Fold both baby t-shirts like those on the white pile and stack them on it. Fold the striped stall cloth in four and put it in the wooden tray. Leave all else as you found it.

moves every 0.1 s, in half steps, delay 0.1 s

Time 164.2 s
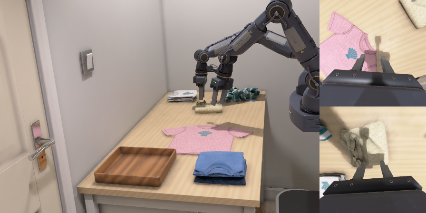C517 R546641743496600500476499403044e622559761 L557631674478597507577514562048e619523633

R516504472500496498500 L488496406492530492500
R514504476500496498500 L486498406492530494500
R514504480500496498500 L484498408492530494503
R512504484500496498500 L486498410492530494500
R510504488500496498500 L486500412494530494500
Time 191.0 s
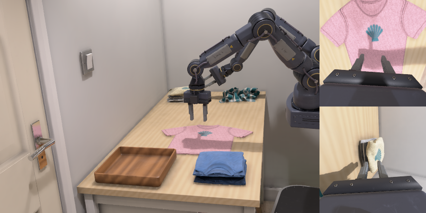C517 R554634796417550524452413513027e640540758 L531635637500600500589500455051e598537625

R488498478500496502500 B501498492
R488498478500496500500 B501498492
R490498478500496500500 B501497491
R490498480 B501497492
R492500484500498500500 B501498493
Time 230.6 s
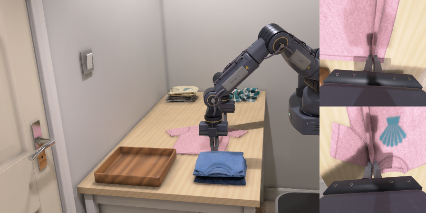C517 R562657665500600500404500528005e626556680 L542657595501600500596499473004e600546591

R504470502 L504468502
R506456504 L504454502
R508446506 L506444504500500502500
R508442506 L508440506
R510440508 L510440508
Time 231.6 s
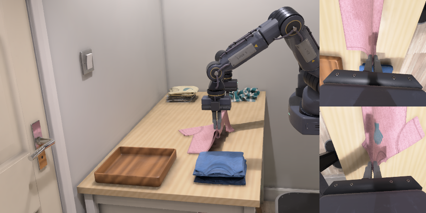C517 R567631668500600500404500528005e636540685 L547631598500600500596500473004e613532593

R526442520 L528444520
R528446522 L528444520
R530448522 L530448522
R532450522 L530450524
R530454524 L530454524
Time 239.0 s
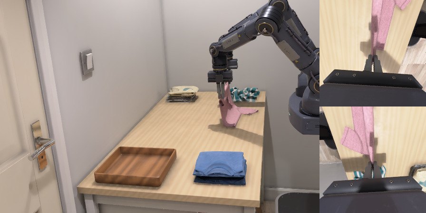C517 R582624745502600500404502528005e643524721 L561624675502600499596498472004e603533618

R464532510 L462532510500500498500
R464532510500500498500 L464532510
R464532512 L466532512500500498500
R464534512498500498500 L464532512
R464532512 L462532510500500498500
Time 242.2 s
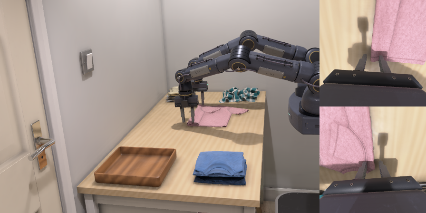C517 R543653757502600499404502528036e610565732 L522653687502600500596498472036e580571641

R502480500 L502480500
R502480498 L504480500
R504478498 L504478500
R504478500 L504476498
R504480500 L506478498
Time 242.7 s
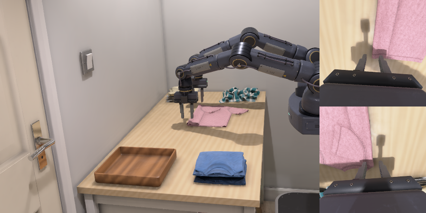C517 R542648757500600499404500528036e611561732 L522648687500600500596500472036e581567640

R504482500 L506482500
R506486500 L504488500
R504490498 L502492498
L502494498
hold
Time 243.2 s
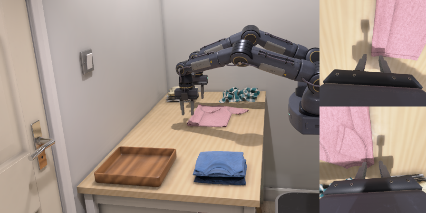C517 R543644757500600499404500528036e612559732 L522644687500600500596500472036e582565639

hold
hold
R510496496 L506496498
R518494490 L512494496
R530490482 L522490492
R542488474e520460470 L530488490500498500500
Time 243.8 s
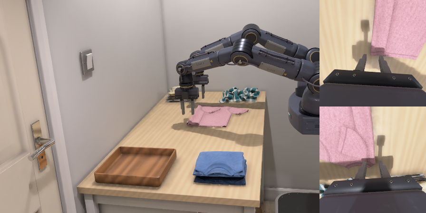C517 R544644756500600499404500528036e613557731 L523644686500600500596500472036e583564639

R554486466502500500500e526452464 L538486488
R562486462e534448468 L544488488500500500497
R564490464e534452474 L546490486
R562494466 L544494486
R562496464 L544496486
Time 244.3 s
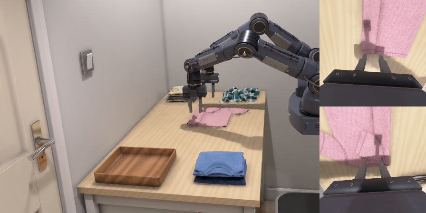C517 R558641747500600500404500528036e622543722 L533641683500600500596500472036e586554632

R564496464 L546496486e512478478
R564498466 L546498488e512480478
R564500468 L544502488e512480482
R564506468 L546506486e514480484
R564510468 L546510486e512482486
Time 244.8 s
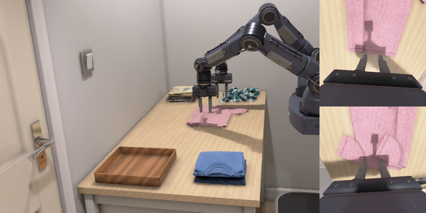C517 R575641738500600500404500528036e632532717 L545641680500600500596500472033e590547626

R562516468 L546516486e510486488
R560520470 L544518486e510488490
R562524470 L546524486e508492492
R562524472 L546526488e506494494
R558526474 L542526490e504496498
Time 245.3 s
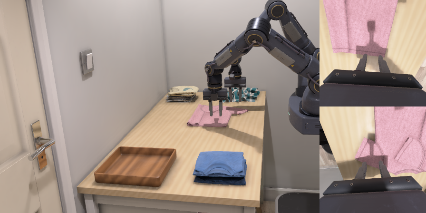C517 R592646729500600500404500528036e639526713 L557646676500600500596500472033e594542622

R550524480 L536524490e502498500
R534518486 L526516492
R520510492 L516508496
R510504496 L508504498
R504500498
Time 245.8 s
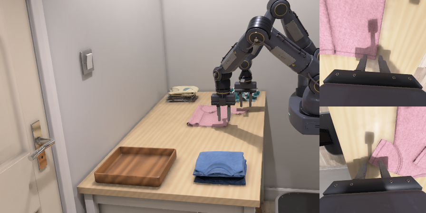C517 R603651724500600500404500528036e641525712 L565651673500600500596500472033e595541622

hold
hold
R502504500 L502502502
R502510500 L500508502498500502500
R500516498 L500514500
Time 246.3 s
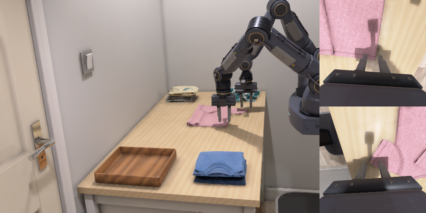C517 R603652724500600500404500528036e641526712 L565652673500600500596500472033e595541622

R500518498 L500518500
R500516498 L500518500
R502510498 L500512500
R502504498
hold
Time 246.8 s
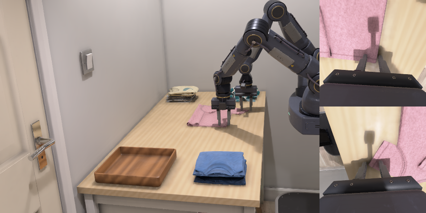C517 R603656723500600500404500528036e637528712 L565657673500600499596500472033e593544624

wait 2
R502500502 L502500500
R502504500 L502504500
R502504500 L502506500
R500504500 L500504500
R502504500 L502504502
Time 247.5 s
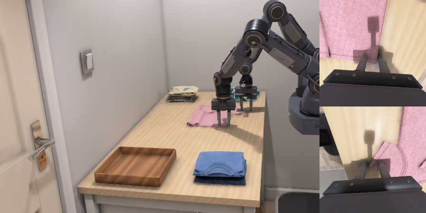C517 R603657723500600500404500528036e637529712 L565657673500600499596500472033e593544624

L502506500
L502504500
R500504500500500498494 L502504500500498500497
L500504500
R498504502500500500490 L498504502500500498492
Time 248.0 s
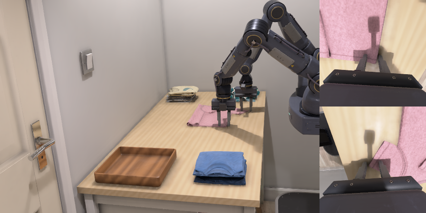C517 R603657723500600500404500528035e636529712 L565658673499600500596501473033e593544625

R498502502 L498504502
R498502502498500500486 L500504500500500500494
R500502502 L500504500500500500500
R500504500500500498493 L500504500500500498497
R498504500
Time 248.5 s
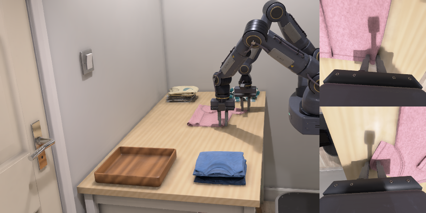C517 R602657724500600500404500528016e636529713 L563658674499600500596501473017e592544625

R498502500500500498497 L500504500500500500495
R498504502 L498504500
R498504502500500500497 L498504500500500498497
hold
R498504502500500500497 L498504500498500500497
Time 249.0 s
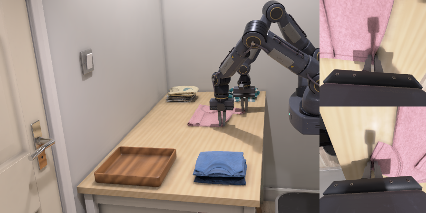C517 R601657724500600500404500528008e636530712 L563658674500600500596500473007e592545625

hold
R498504502 L498504500500500500500
R496504502 L496504502
hold
L500502500500500500490
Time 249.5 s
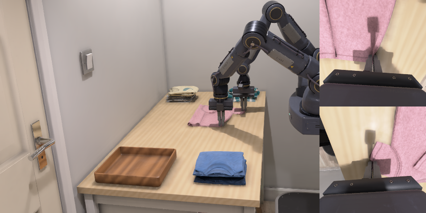C517 R600657724500600500404500528004e635530712 L562658674499600500596500473004e591546625

hold
L500504500
R500502500
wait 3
R500496502 L502500500
R498486502 L502494500
R494476502 L500490500
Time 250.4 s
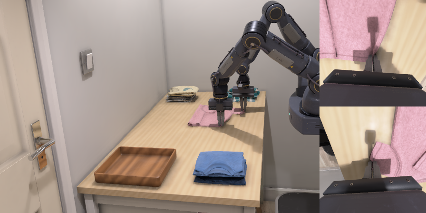C517 R599657724500600500404500528004e635530712 L561657674500600500596500473003e591546625

R490466504 L500486500
R484458506 L498484502
R480458506 L496484502
R478460506 L496486502
R476464508 L494486502500502498500
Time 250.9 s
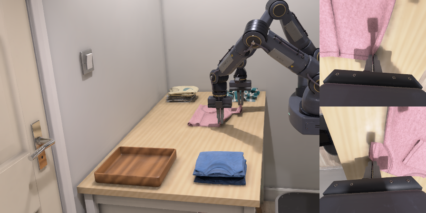C517 R595648726500600500404500528003e640526713 L561654675500600500596500473003e592544624

R472468510 L494488502
R470470510 L494490502500500498500
R466472510e492504498 L492490504498500496500
R462474512e486508498 L492490504498500492500
R458476514e482512504 L488490504498500490500
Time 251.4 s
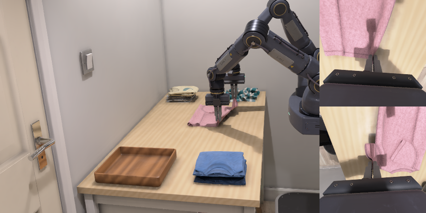C517 R587639728500600500404500528003e641525713 L558651675502600499596498472003e592545624

R458478516e480514506 L486492504496500490500
R456482514e478516506 L488494504496500490500
R456488514e474520506 L490496504496500490500
R458494514e470524506 L490498504498500490500
R460500514 L490498504498500490500
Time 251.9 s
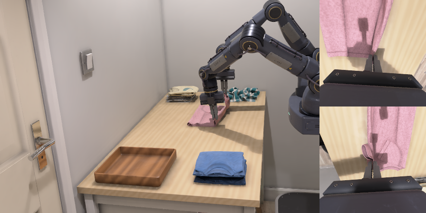C517 R575634732500600500404500528003e636529715 L555650676512599496595488472003e589550626

R460508512498500498500 L492500504498500490500
R460514512498500496500 L492502504496500490500
R460518514498500494500 L492504504496500490500
R460522514498500494500 L492504504496500490500
R462524512498500494500 L492504502496500490500
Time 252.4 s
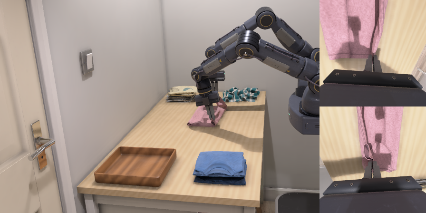C517 R563637736504600499404504528003e626538718 L552650678521597494594478473003e585556629

R464526512498500492500 L492504502498500490500
R468526510498500492500 L492504502498500490500
R472528510498500492500 L492506502496500490500
R474532510496500494500 L494510504496500490500
R476534508496500494500 L494510504498500490500
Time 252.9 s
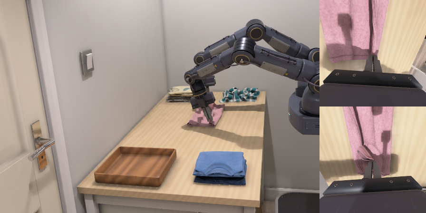C517 R553644739512599497405512528003e615553722 L549652678531595491591468474003e582563634

R480534506498500492500 L496510502498500490500
R484530504498500494500 L498508500498500492500
R490522504498500496500 L498506500498500494500
R496512504 L500502500
L502502500
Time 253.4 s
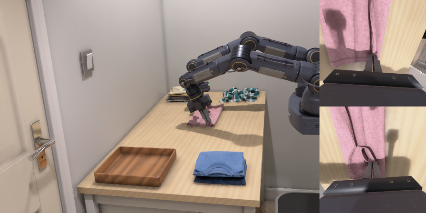C517 R547653741518598495406519527003e609567726 L547654679539592489588460474003e580571638

R502500500500500500500
hold
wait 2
L502498500
R502498500500500500505 L502498500500500500510
R502498500502500502500 L500496500500500502505
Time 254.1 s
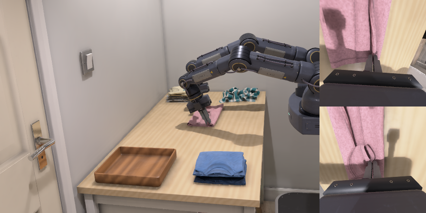C517 R547653741518598494406519527003e608568727 L547655679539591489588460474003e580571638

R498498500502500504520 L498496502502500506520
R494496502502500506500 L494494502502500510500
R490496504502500510508 L488494504504500514517
R486496504504500512500 L484494506506500516500
R480496504504500512500e498504492 L480494506506500518509
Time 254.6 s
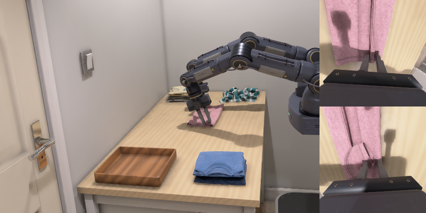C517 R545653742513599496405513528029e609567726 L545654680531595491591468474027e581568637

R476496506504500512500 L476496508504500518500
R478496506502500510500 L478496506504500518500
R486494506502500510500 L484494504504500516500
R494494504502500508500 L492492502504500512500
R500488500502500508500 L498488502504500512500
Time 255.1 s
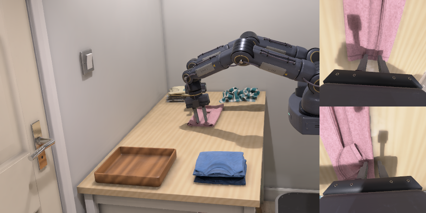C517 R539652743503600499404503528029e609566725 L539653681516599495595483472030e582563635

R500484500502500508500 L500486500504500510500
R500480498502500506500 L500480500502500510500
R502476498502500504500 L500478500502500508500
R502472500502500504500 L500474502502500506500
R502472498502500504500 L500474500502500504500
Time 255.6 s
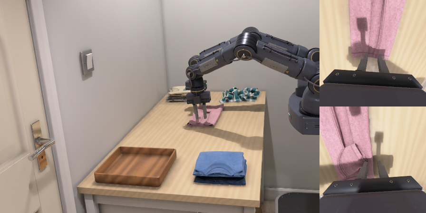C517 R539647743497600501404497528029e611561723 L538648681508600498596492472030e585557632

R500472498502500504500 L500474500502500504500
R502476498 L502478500
R502484500 L502484502
R502490500 L502490502
hold
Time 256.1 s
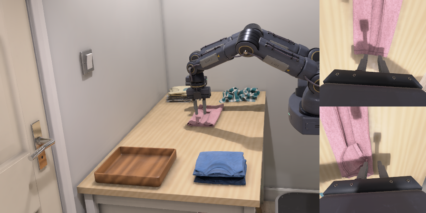C517 R538642742495600502404495528029e613556723 L538643682505600499596495472030e587554631

hold
hold
R502500500500498502500 L504498498500496502500
R502500500500494502503 L506498498500494502503
R502498498500488500500 L508498500500488504500
R502498498500484500505 L508498500500482508504
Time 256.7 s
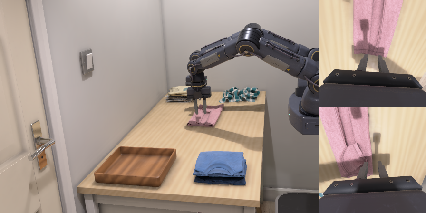C517 R539642742495600502404494526029e613556723 L539643681505600499597495474030e587553631

R500498496502478502500 L510498498502478510500
R500498492502474502500 L512498498504474510505
R500498488502472502500 L512498498504472510500
R498498488502472502503 L514500498504472510500
R498498484502472502500e496504492 L514498500504472510500
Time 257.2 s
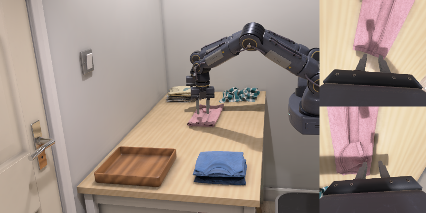C517 R538642741493600502400493504034e614555723 L541643681496600501600504496035e591547630

R498498482502470500500 L512498498506470510503
R498498478502470500500 L510498498506470510500
R496500478502472502500 L510498498506472510500
R494500476502472502500 L510498500506472510500
R496498474502472502503 L510498502508472510500
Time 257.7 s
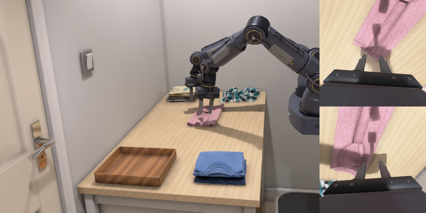C517 R537642736492600502403493477037e614555721 L544643681486599504596513524038e595541630

R496498474504470502500 L510498500508472508500
R494498474504472500500 L510498500508472508503
R494498472502472500500 L508500500510472508500
R494498470502470502500 L508500500510472508500e512488506
R494498468502470502500 L508498500510472508500e512488508
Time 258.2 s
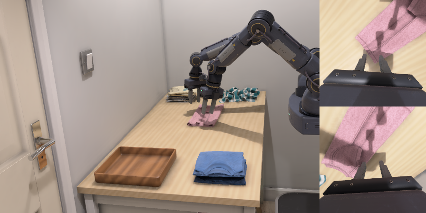C517 R535642728491600502413493451040e613556719 L546643681477597507585517550038e600536632

R494498468504472500500 L508498502512472508500
R492500462504470500500 L508500502512472508500
R490504452504468500500 L506502502514470508500
R490504446504468502500 L506502502514468508500
R488506438502466502500 L506504502514468508500
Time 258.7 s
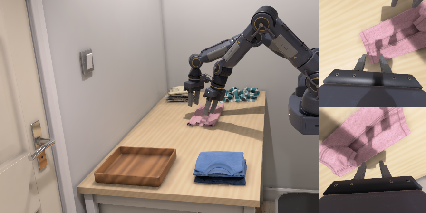C517 R532642718490599503431495428040e612558716 L547643681467594510566516573041e605532636

R488506434504466500500 L508506502516470508500
R488510434504468500500 L506510502516470508500
R490512434502470500500 L506512504516472508500
R492516442502474500500 L504512504514476506500
R494520454502480500500 L504516502510482504500
